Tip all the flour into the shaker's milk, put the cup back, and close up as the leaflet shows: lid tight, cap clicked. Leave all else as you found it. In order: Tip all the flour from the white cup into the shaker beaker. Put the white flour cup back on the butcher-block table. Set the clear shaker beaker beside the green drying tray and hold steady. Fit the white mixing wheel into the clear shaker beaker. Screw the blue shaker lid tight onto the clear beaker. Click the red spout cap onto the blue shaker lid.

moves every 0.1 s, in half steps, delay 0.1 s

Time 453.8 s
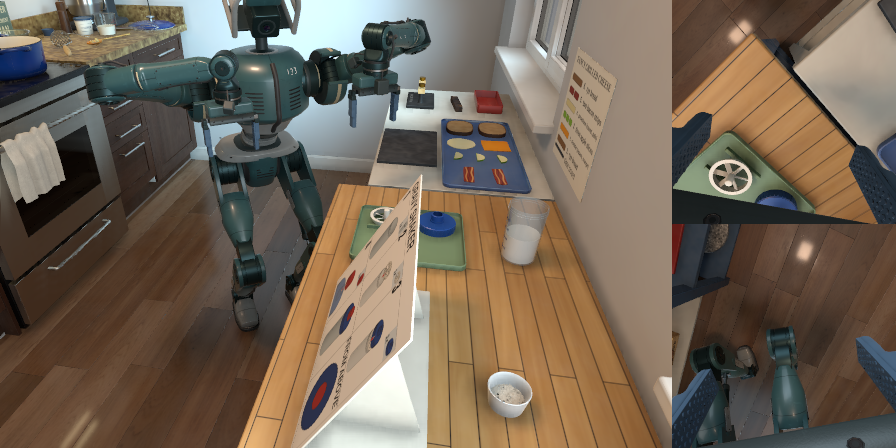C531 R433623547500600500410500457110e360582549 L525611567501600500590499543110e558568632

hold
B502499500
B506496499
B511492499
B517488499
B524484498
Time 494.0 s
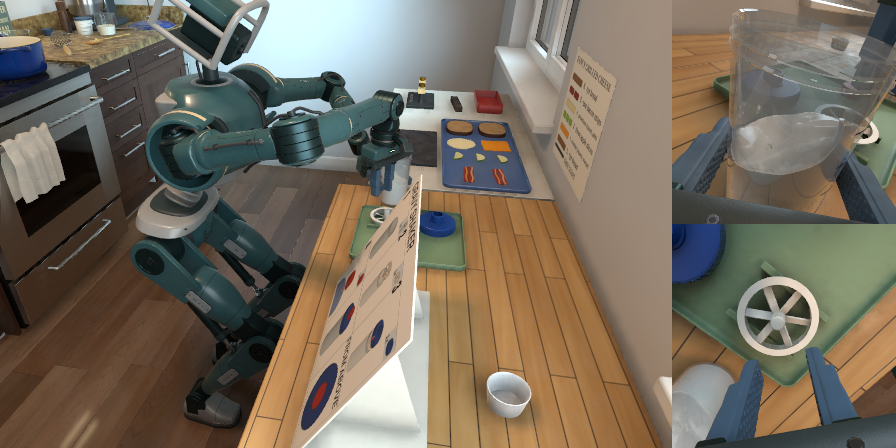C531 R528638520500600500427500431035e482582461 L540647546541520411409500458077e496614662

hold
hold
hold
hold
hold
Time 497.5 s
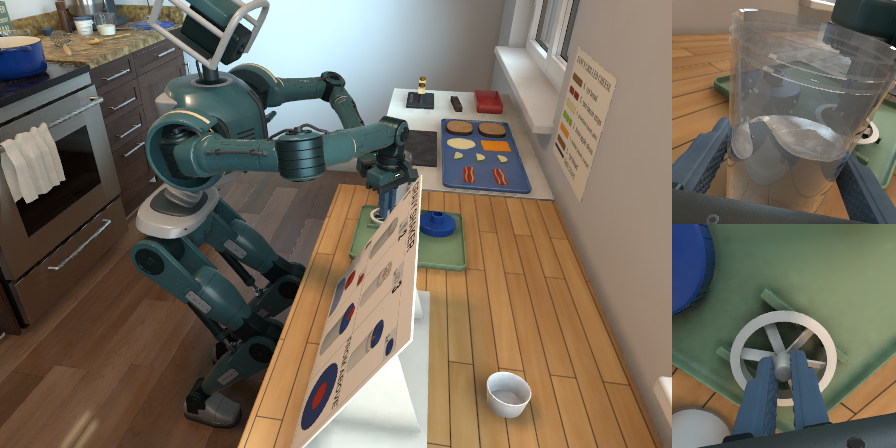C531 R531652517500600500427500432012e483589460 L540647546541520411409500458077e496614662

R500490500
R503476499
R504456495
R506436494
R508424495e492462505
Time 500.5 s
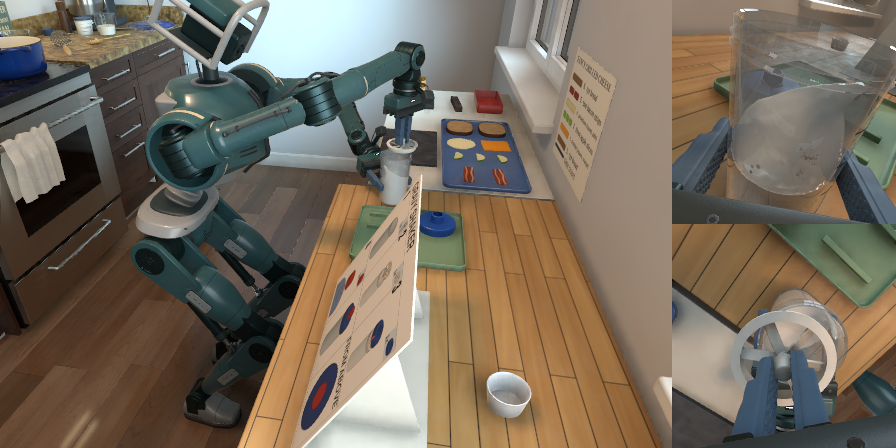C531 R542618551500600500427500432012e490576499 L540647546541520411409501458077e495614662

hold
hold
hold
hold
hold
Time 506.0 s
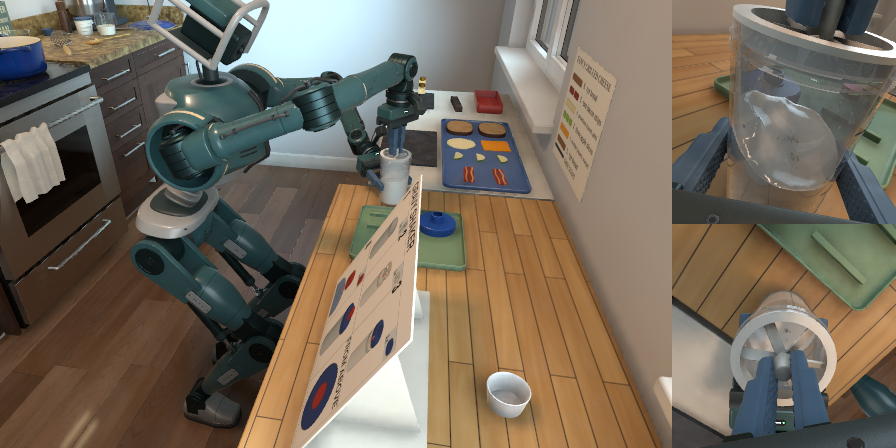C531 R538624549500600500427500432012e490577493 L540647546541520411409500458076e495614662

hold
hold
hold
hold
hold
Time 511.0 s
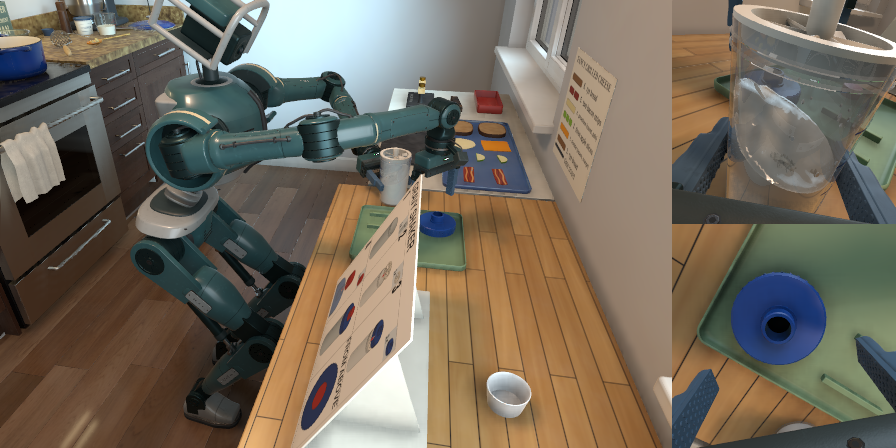C531 R559641515500600500420500440110e492589482 L540647546541520411409501458076e496614662

hold
hold
hold
hold
hold
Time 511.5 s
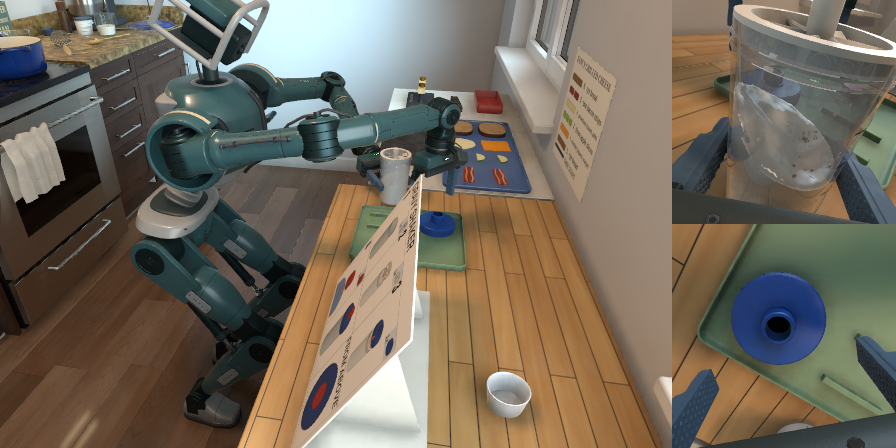C531 R559641515500600500420500440110e492589482 L540647546541520411409501458076e496614662

R504510495
R509524488
R512540483
R513550481
R509554486
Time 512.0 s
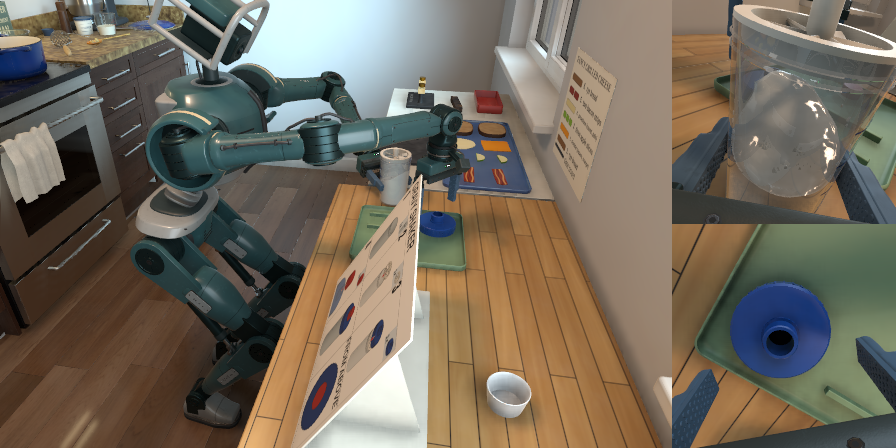C531 R561646513500600500420500440110e493592482 L540647546541520411409501458076e496614662

R506550494
R503536499
R500522500
R500510500
hold
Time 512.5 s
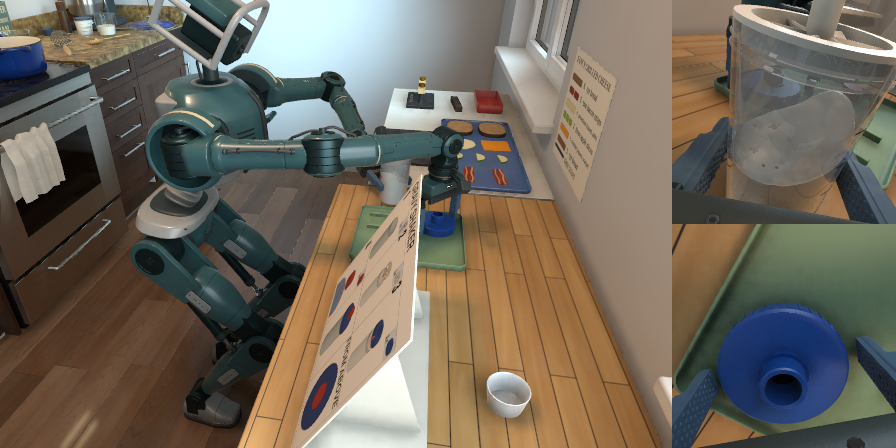C531 R562657511500600500420500440110e493598482 L540647546541520411409501458076e496614662

hold
hold
hold
hold
hold
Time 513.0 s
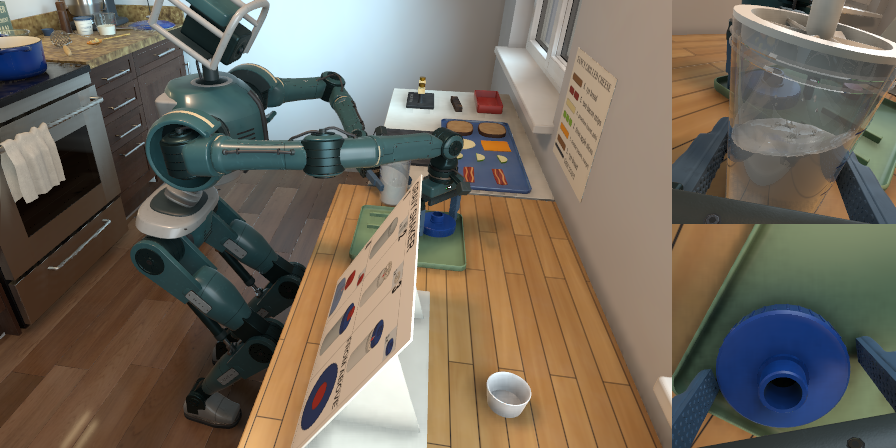C531 R562657511500600500420500440110e493598482 L540647546541520411409501458076e496614662

hold
hold
hold
R500500500500500500460
R500500500500500500460
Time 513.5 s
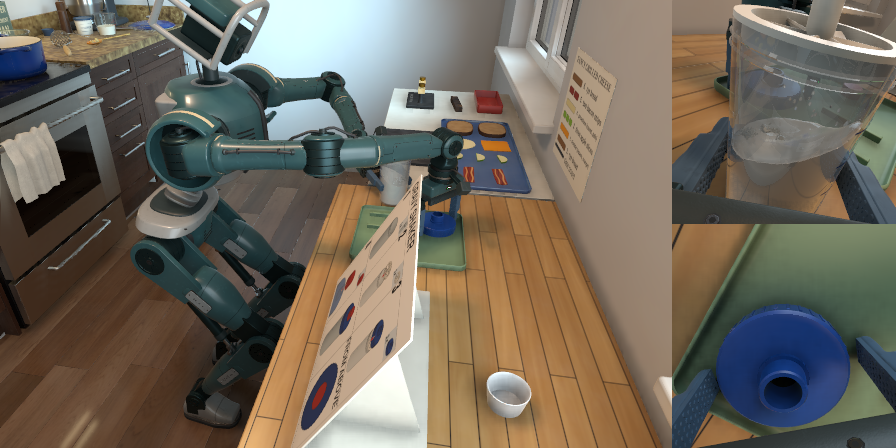C531 R562657511500600500420500440110e493598482 L540647546541520411409501458076e496614662

R501500498500500500460
R501500498500500500460
R500500500500500500490
R500500500500500500490
R502498501500500500490
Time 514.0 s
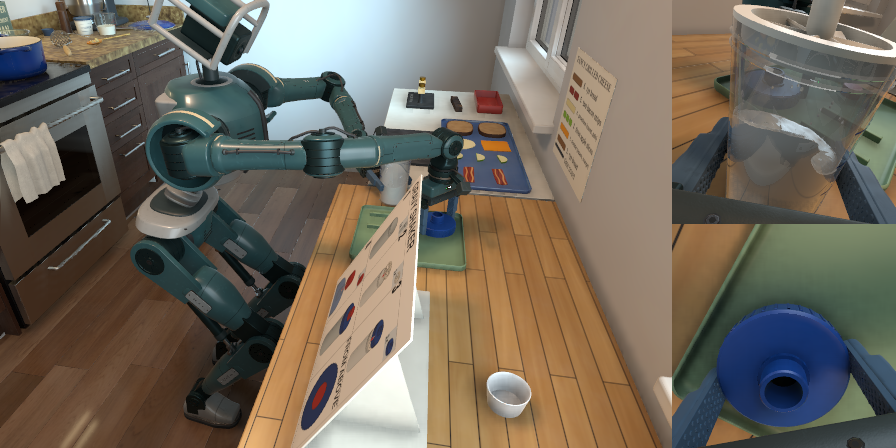C531 R562657511500600500420500440091e493598481 L540647546541520411409501458076e496614662

R502492501
R499482502502498501500
R497460503502488501500
R495438507500474500500
R493420514500458500500
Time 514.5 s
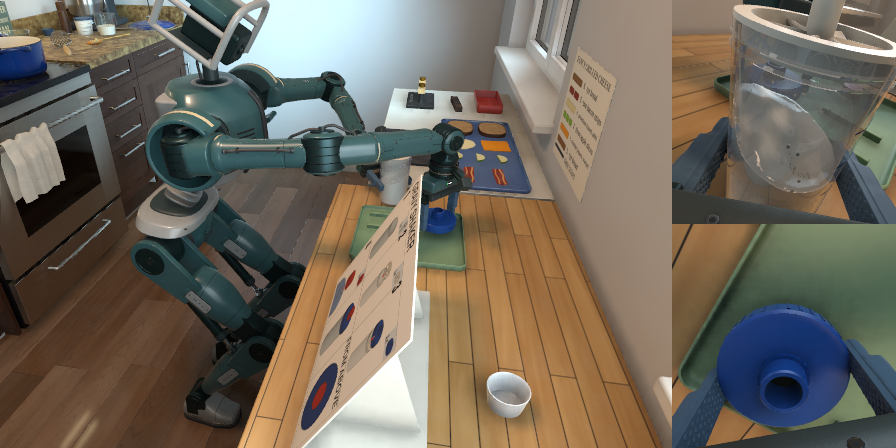C531 R562653511500600501423501437091e493596481 L540647546541520411409501458076e496614662

R488408521499444502500
R484402528499436502500
R480404537499432502500
R476412549500430500500
R471424562500430500500e492456533
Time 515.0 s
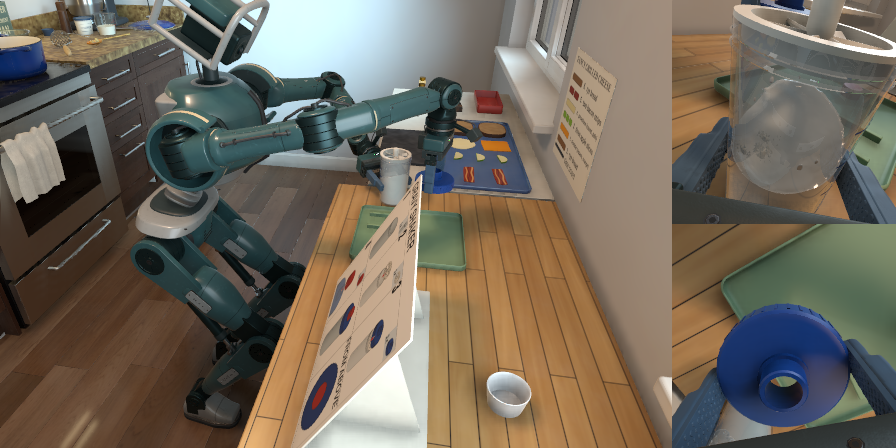C531 R558628518500600500465500406091e491584485 L540647546541520411409501458076e496614662

R466442577500428500500
R461464584500430500500
R458488587499432502500
R460504581499438502500
R469512561502454501500
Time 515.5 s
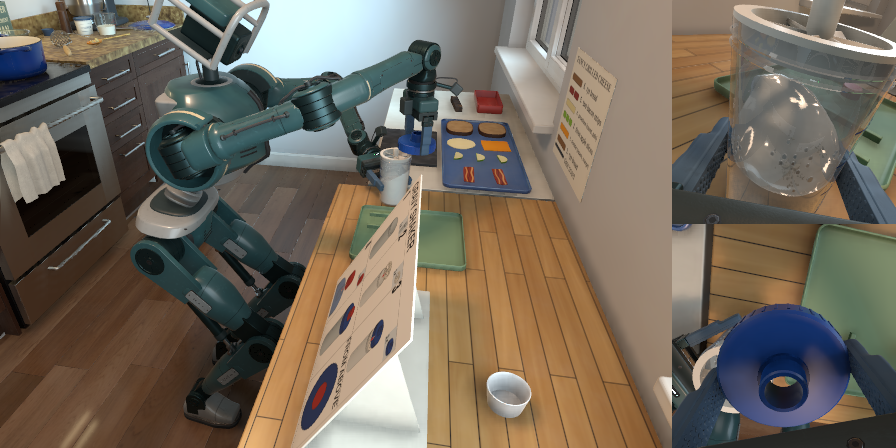C531 R548615538501600500531500405091e490577493 L540647546541520411409501458076e496614662

R483512536502472501500
R492506516
R498502506
R500500500500500500500
hold
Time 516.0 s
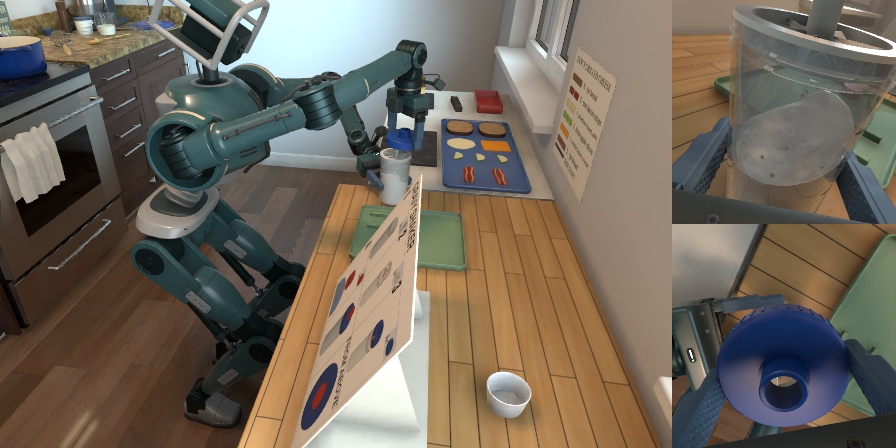C531 R543617548500600500553500415091e490578496 L540647546541520411409501458076e496614662

hold
hold
hold
hold
hold
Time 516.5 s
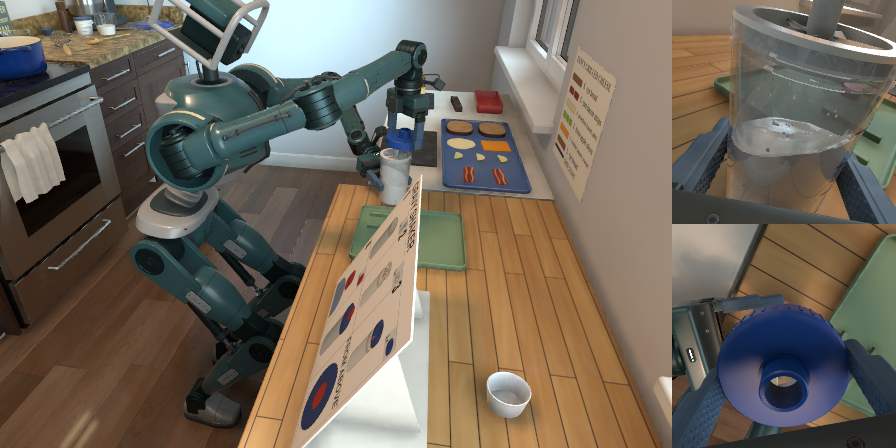C531 R543617548500600500553500415091e490578496 L540647546541520411409501458076e496614662

hold
hold
hold
hold
hold
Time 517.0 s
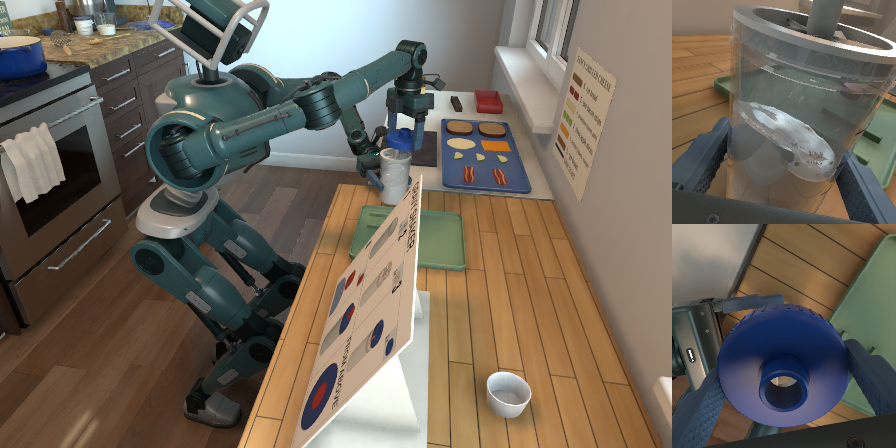C531 R543617548500600500553500415091e490578496 L540647546541520411409501458076e496614662

R493508502
R486516503
R481524506
R480526508
R486524503
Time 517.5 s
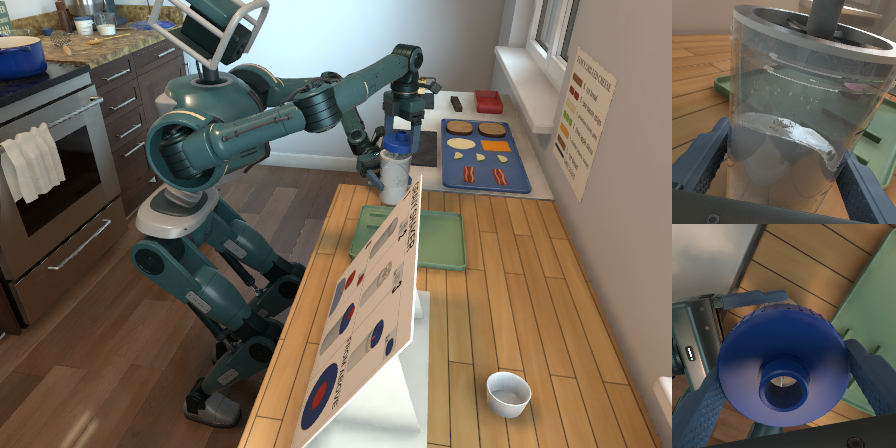C531 R540620548500600500553500415091e490578494 L540647546541520411409501458076e496614662

R493520502
R497516501
R500512500
R502510501
R502508501
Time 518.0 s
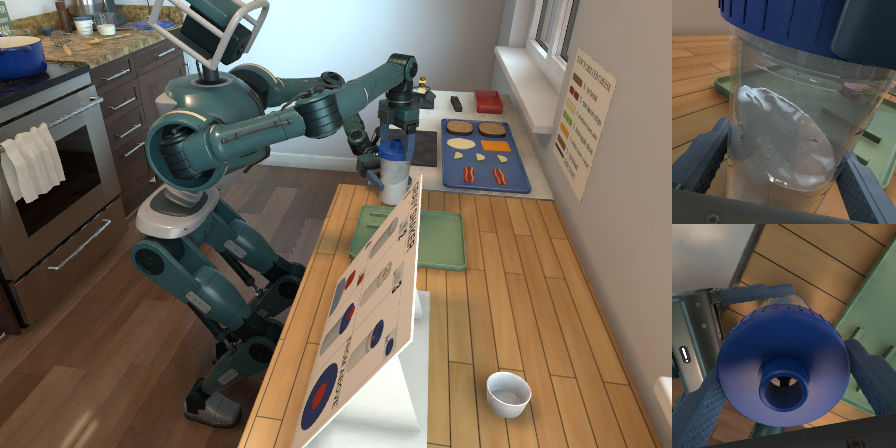C531 R538625549500600500553500415091e491580491 L540647546541520411409501458076e496614662

hold
R500502500
hold
hold
hold
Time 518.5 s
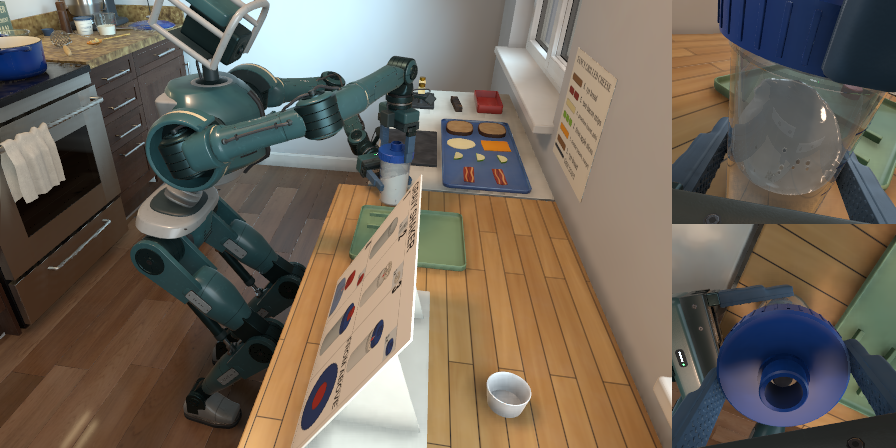C531 R538626549500600500553500415091e491581491 L540647546541520411409500458076e496614662

hold
hold
hold
hold
hold
